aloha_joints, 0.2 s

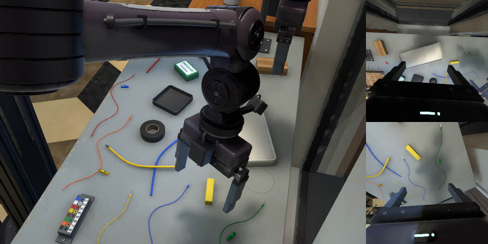R joints 109 21 -122 93 -76 17 98, 478 -152 146, -10 -18 -98, 86 -51 0, 110. L joints 115 19 -114 75 -82 26 140, 568 122 264, 0 0 -100, -5 -100 0, 110. Torso joints 715. Base. Camera 545 -538 699, -19 67 -71, 96 27 0
[2.002, 0.329, -1.981, 1.302, -1.430, 0.460, 2.443, 1.00, 1.896, 0.373, -2.127, 1.626, -1.334, 0.305, 1.704, 1.00, 0.715, 0.000, 0.000, 0.000]

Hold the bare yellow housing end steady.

[2.009, 0.341, -1.998, 1.406, -1.369, 0.441, 2.325, 0.64, 1.913, 0.347, -2.174, 1.612, -1.290, 0.332, 1.709, 0.64, 0.715, 0.000, 0.000, 0.000]
